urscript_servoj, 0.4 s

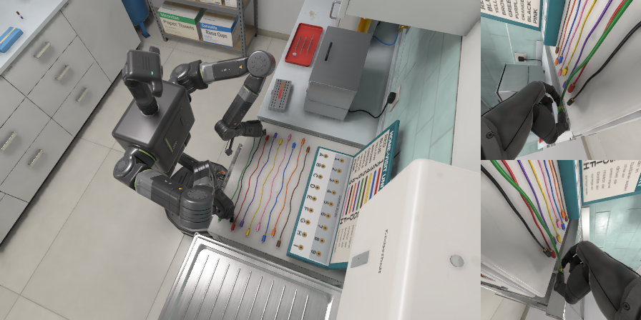R joints 114 13 -138 138 -120 101 -63, 334 -218 44, -1 -66 -75, 100 -6 5, 2, tips 16 34 107, 18 57 108, 7 46 62, -10 44 55, -22 42 50. L joints 112 18 -137 137 60 -104 116, 331 237 44, -6 66 -75, -99 -14 -5, 2, tips 17 -35 106, 20 -58 108, 6 -46 61, -10 -44 55, -22 -42 50. Torso joints 280. Base. Camera 589 -435 1222, -21 38 -90, 93 36 -7
servoj([1.9858, 0.2283, -2.4117, 2.4007, -2.1012, 1.7565, -1.1022]) # right
rq_move(249) # right
set_thumb([0.016, 0.034, 0.107]) # right
set_index([0.018, 0.057, 0.108]) # right
set_middle([0.007, 0.046, 0.062]) # right
set_ring([-0.010, 0.044, 0.055]) # right
set_little([-0.022, 0.042, 0.050]) # right
servoj([1.9517, 0.3199, -2.3899, 2.3968, 1.0421, -1.8114, 2.0267]) # left
rq_move(251) # left
set_thumb([0.017, -0.035, 0.106]) # left
set_index([0.020, -0.058, 0.108]) # left
set_middle([0.006, -0.046, 0.061]) # left
set_ring([-0.010, -0.044, 0.055]) # left
set_little([-0.022, -0.042, 0.050]) # left
set_torso([0.280])
set_base([0.000, 0.000, 0.0000])

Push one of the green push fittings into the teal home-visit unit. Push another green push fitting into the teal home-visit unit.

servoj([2.1181, 0.5588, -2.3245, 2.4175, -2.2055, 1.5865, -1.2327]) # right
rq_move(255) # right
set_thumb([0.018, 0.046, 0.100]) # right
set_index([0.020, 0.045, 0.101]) # right
set_ring([-0.010, 0.044, 0.056]) # right
servoj([2.1039, 0.5373, -2.3060, 2.3984, 0.9951, -1.6309, 1.9695]) # left
rq_move(255) # left
set_thumb([0.018, -0.046, 0.100]) # left
set_index([0.020, -0.047, 0.101]) # left
set_middle([0.006, -0.046, 0.062]) # left
set_base([0.000, 0.000, 0.0001])
